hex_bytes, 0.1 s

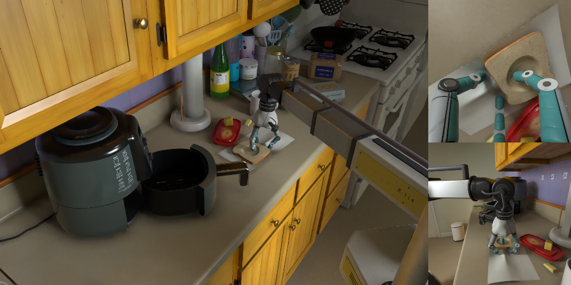R 173 863 1199, -10 99 -11, -97 -7 24, 55, tips 0 -35 147, 31 18 147, -31 18 147. Camera 881, 0 58 81, 100 0 0

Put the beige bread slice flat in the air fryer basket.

7FE7FE80C8008008009C9800800800800800800800800800
